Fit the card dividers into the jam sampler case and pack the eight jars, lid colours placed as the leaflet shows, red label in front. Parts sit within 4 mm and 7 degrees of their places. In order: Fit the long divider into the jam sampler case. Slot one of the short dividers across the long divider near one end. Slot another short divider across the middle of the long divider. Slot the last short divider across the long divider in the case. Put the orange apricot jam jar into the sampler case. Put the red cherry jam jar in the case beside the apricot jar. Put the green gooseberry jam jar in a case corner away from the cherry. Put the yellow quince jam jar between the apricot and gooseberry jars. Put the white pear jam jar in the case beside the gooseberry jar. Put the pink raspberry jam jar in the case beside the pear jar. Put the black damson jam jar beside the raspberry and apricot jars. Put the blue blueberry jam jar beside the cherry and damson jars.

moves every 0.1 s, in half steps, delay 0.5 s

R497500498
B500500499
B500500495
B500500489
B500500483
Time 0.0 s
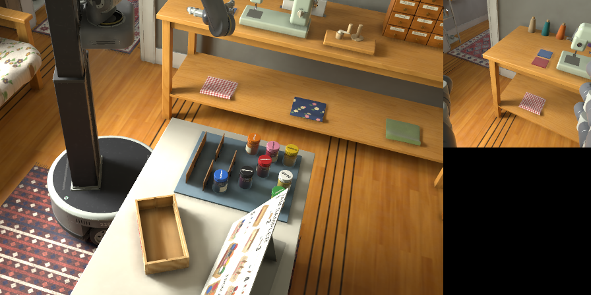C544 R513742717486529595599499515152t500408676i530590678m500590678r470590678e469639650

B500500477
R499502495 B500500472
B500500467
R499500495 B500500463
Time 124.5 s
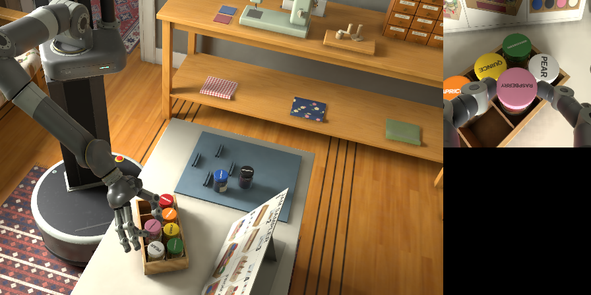C544 R475801472564565460447500415044t500465675i530594677m500532678r470594677e361694529

Rt500511498m500483496
Rt500504499m500494499
Rt500499500m500501500
Rt500498500m500502500
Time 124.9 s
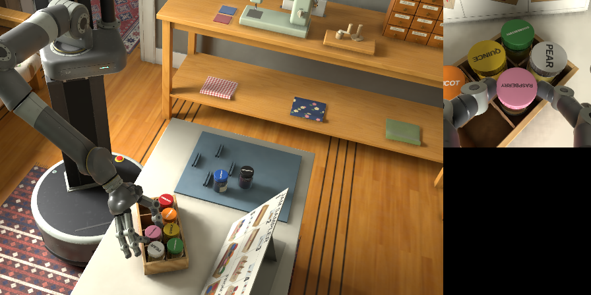C544 R475806472564565460447500415044t500465675i530594677m500532678r470594677e361697528

Rt500497500m500503500
R500504500t500496500m500503500
Rt500495500i500515492m500505500r500515492
Rt500497500i500520488r500517491
Ri500521487r500517490
Ri500516489r500516489
R500498500i500511492r500513490
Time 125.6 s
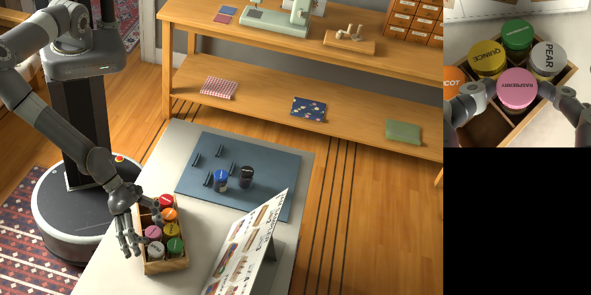C544 R475806472564565460447500415051t500462675i530594677m500536678r470594677e361697528

R502476501i500507494r500510492
R504454505500498500500
R524446522500496500500r500504496
R548448544502492501500r500502498
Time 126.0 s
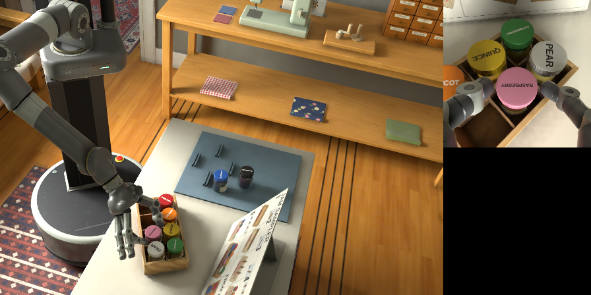C544 R475806472564565460447500415057t500459675i530617663m500539678r470614666e361698528

R566460557501488503500i500501499
R575474565501486503500r500503497
R576482567502486501500
R575484565500488500500
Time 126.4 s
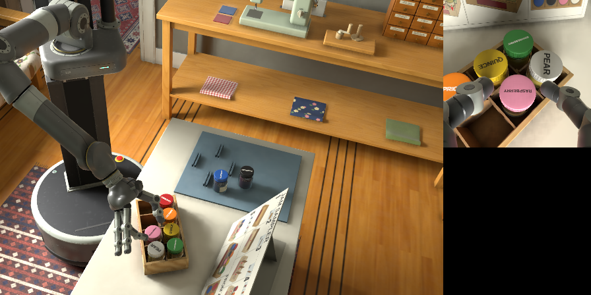C544 R477797474565565460448500415057t500459675i530624658m500539678r470623658e362689529

R576488567500486500500
R578488569501486503500
R576490567501486503500
R577494570502486501500
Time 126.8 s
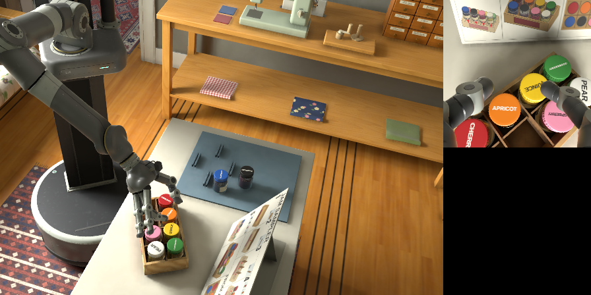C544 R492790488567566467456500410057t500459675i530624657m500539678r470622659e374680529

R576496567502486501500
R576498567501486503500e568490508
R576500567499488502500e568494511
R576502567500488500500
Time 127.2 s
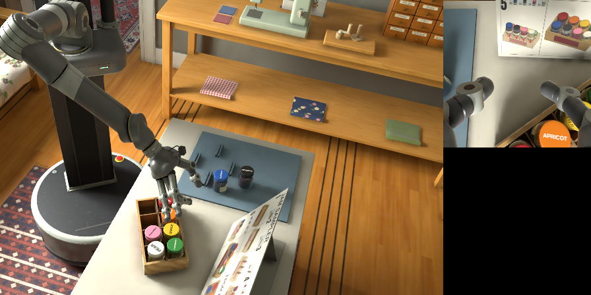C544 R509787504569567474466499406057t500459675i530624657m500539678r470622659e388676530

R576504567502486501500
R576506567501486503500
R574508566499488502500
R570512562500488500500
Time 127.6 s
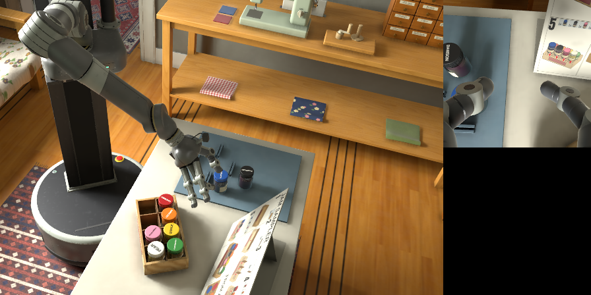C544 R526786519571568482476499403057t500459675i530624657m500539678r470622659e403674532

R552520548502490501500
R532526531500494500500
R515520514
hold
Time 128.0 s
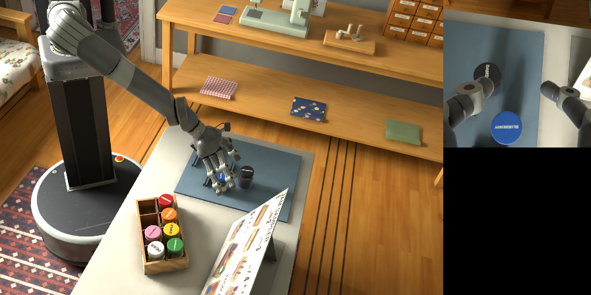C544 R543787535571569489486499401057t500459675i530624657m500539678r470622659e420674536

hold
hold
R500520500
R500538500502500501500
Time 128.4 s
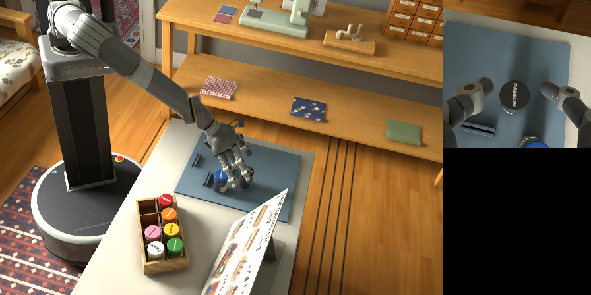C544 R551792543572569493491499400057t500459675i530624657m500539678r470622659e429678538

R498548499
R498548499
R498544499
R500536500
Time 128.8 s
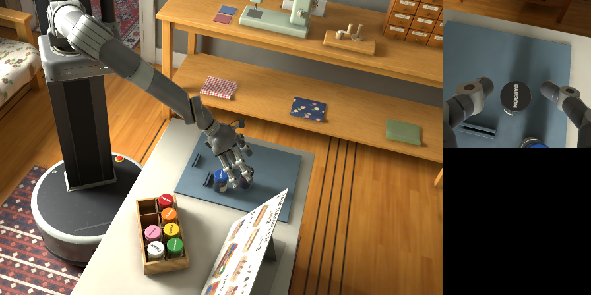C544 R551793543572569493491500400057t500459675i530624657m500539678r470622659e429680538

R499522502
hold
hold
hold
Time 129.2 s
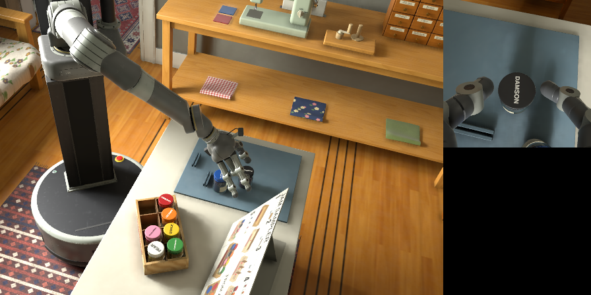C544 R551803543571570494491500400057t500459675i530625657m500539678r470622659e430689535

Rt500503500m500496500r500503497
Rt500504500m500495500
Rm500495500
Rt500504500m500495500r500503497
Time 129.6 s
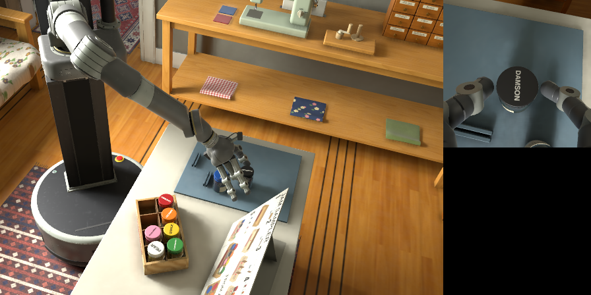C544 R551806543572570494491500400057t500459675i530624657m500539678r470622659e430692534

Rt500504500m500495500
Rt500504500m500499500
Rt500501500m500496499
Rt500507499i500495504m500487497r500501499
Rt500512497i500493506m500479494r500497502
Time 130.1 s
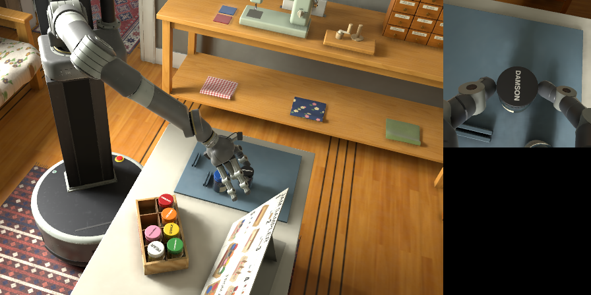C544 R551806543572570493491500400047t500463675i530624657m500534678r470621660e430692534

Rt500514496i500492506m500477493r500494505
R500498500t500515496i500492506m500477493r500493505
R500478500i500492506r500495503
R500452500i500492505r500496503
R500424500i500492505r500493504
R495406497i500492505r500493504
R474408484500504500500i500492505r500496502
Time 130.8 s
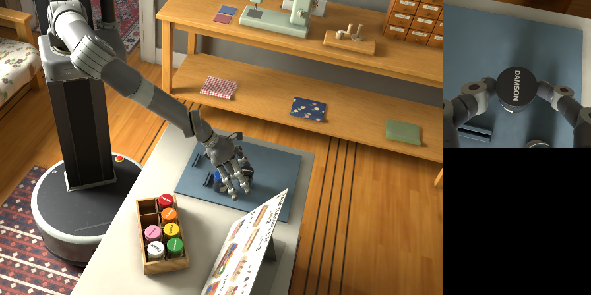C544 R551806543572570494491500400044t500465675i530617663m500532678r470614666e430692535

R452426468500508500500i500492504r500495502
R429460455500510500500i500492504r500495503
R415490443500514500500i500493504r500494503
R411504439500516500500r500495502
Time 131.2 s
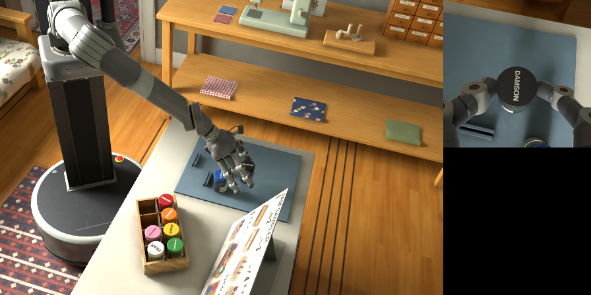C544 R551793542572569493491500400044t500465675i530608669m500532678r470607671e428676539

R411506439500516500500e416500479
R409506442500514500500r500497501
R409506442500514500500
R410504440500516500500
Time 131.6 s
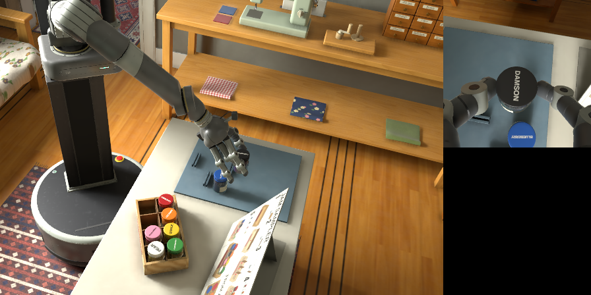C544 R539780534571570488484500401044t500465675i530598674m500532678r470601674e415666539

R412506441500516500500
R410506440500516500500
R410506440502516501500
R410504440502514501500
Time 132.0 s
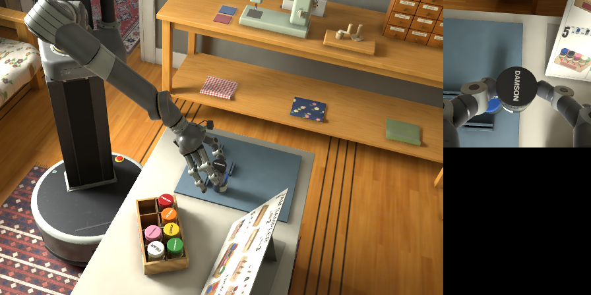C544 R519781520569570480472500404044t500465675i530595677m500532678r470596676e396666535

R412504441500514500500
R412506441500516500500
R417506447500514500500
R434504458500512500500
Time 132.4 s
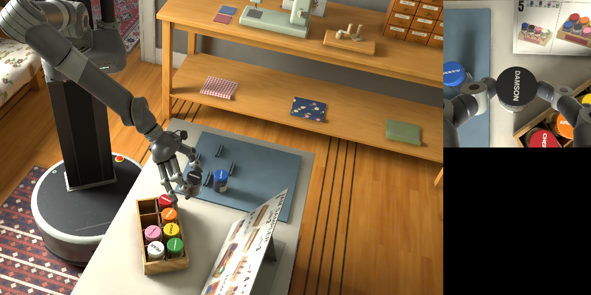C544 R499781506566570471460500408044t500465675i530595677m500532678r470595676e380666535

R452504468500510500500
R475502483
hold
R500500500
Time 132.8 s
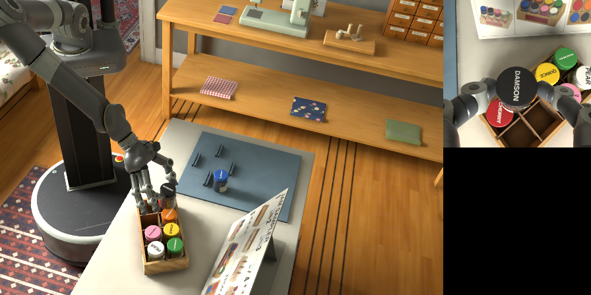C544 R479782493562570465450500413044t500465675i530595677m500532678r470595676e366667537

hold
R499506502
R500524500
R500544500498500499500
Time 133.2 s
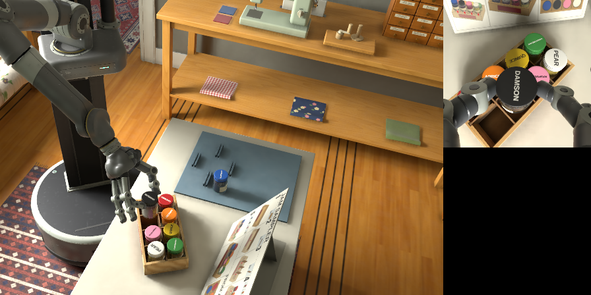C544 R471783487560570461446500416044t500465675i530595677m500532678r470595676e362667538

R501550498
R500550500
R500554500
R499560502
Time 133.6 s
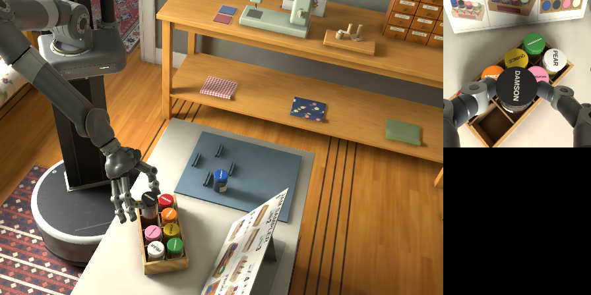C544 R471784487560570461446500416044t500465675i530595677m500532678r470595676e362669537

R498556499
R499546502
R501526503
hold
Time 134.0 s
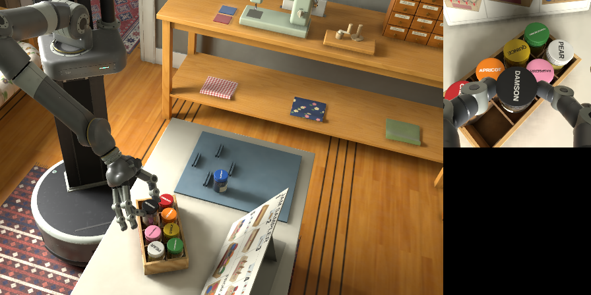C544 R471795487561569461446500416044t500465675i530595677m500532678r470595676e360681532

hold
hold
R500502500t500511498m500483496
Rt500504499m500494499
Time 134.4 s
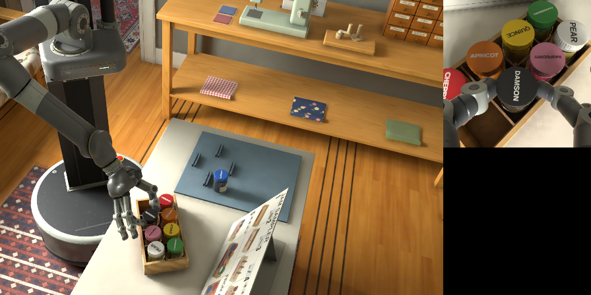C544 R471806487561569461446500416044t500465675i530595677m500532678r470595676e359691530

Rt500499500m500501500
Rt500498500m500502500
Rt500497500m500503500
Rt500496500m500503500
Rt500495500i500515492m500505500r500514492
Rt500497500i500518490r500517491
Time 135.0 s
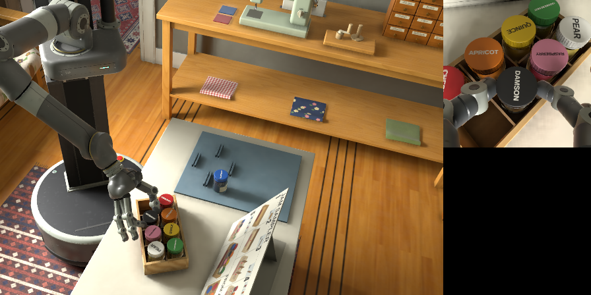C544 R471806487560569461446500416045t500464676i530595677m500533678r470595676e360691530

Ri500517490r500517490
Ri500514490m500501500r500515490
R500498500i500512490r500513490
R500478500i500510492r500510492
R502458504
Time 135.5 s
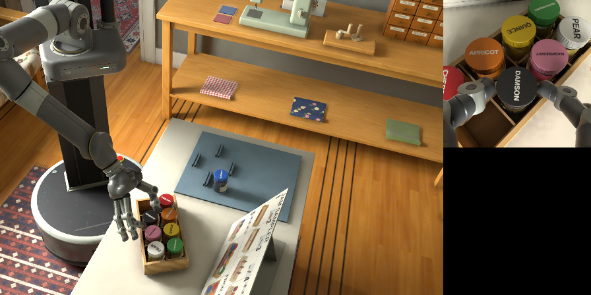C544 R471806487560569461446500416055t500460676i530602673m500538678r470601673e360691530

R520446517i500503497e518440513
R542444535e536436510
R561456549501498503500i500501499r500501499e555442506
R571468557i500503497
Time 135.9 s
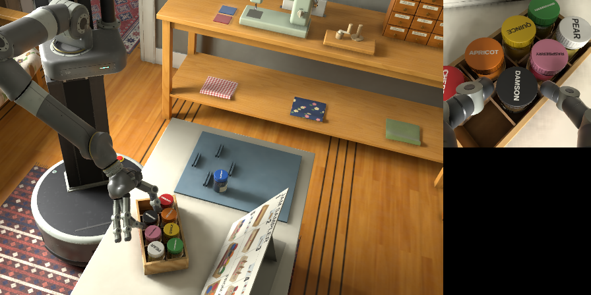C544 R471805487560569461446500416057t500459675i530620661m500539678r470620661e360688530

R575478562502498501500i500503497
R574482564502498501500i500504496
R574486564501498503500i500503497
R575490562i500503497
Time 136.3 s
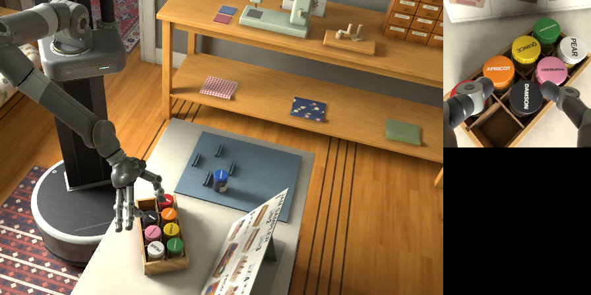C544 R477793492560569461446500416057t500459675i530621660m500539678r470624658e367677532

R576494563501500503500e580486504
R575496565
R575500565502498501500i500503497
R575506565502498501500i500503497
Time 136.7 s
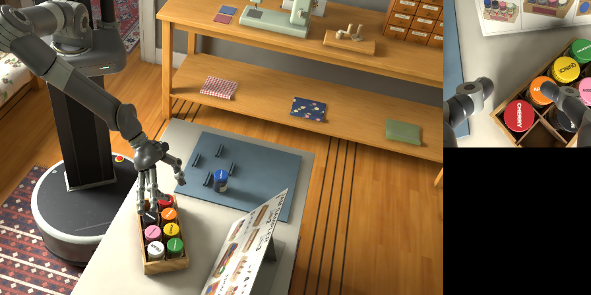C544 R493788506560571462447500415057t500459675i530620661m500539678r470624657e383671532

R573510561501498503500i500506494
R568512558501498503500i500507494e573508512
R551520543
R530528528i500503497
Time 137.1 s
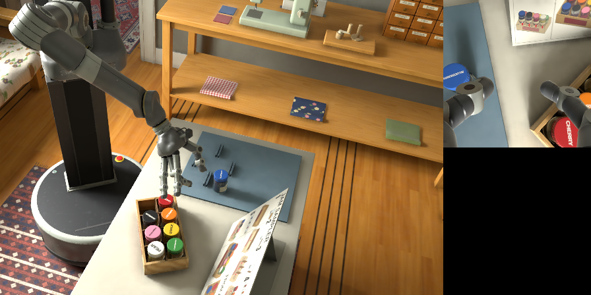C544 R510786521559572463447500415057t500459675i530619662m500539678r470625657e400670533

R514520511i500503497
R504508505i500503497
hold
hold
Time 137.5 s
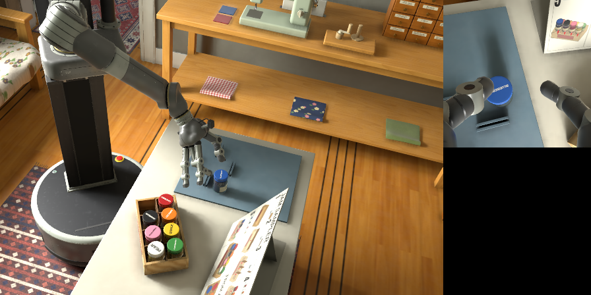C544 R525788534559573465449500414057t500459675i530620661m500539678r470625657e416673535

R498518499
R500536500i500504496
R500548500
R498550499
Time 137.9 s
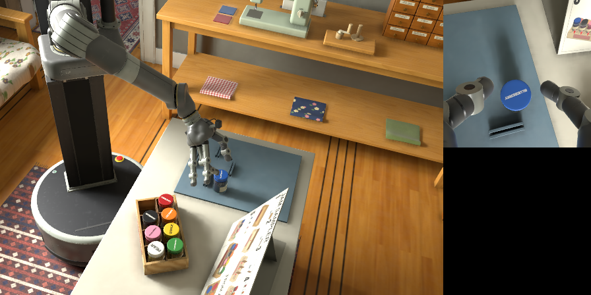C544 R528792537558573464449499414057t500459675i530621660m500539678r470625657e419676535

R498544499
R500536500503500499500
R500522500e494514494
Re495506497
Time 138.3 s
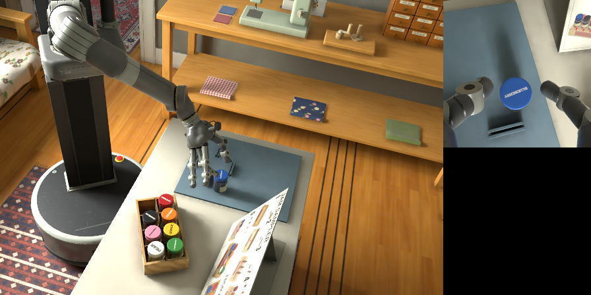C544 R528796537558573465449500414057t500459675i530622659m500539678r470625657e420681533

hold
hold
Rt500504501i500503497m500496500
Rm500495500
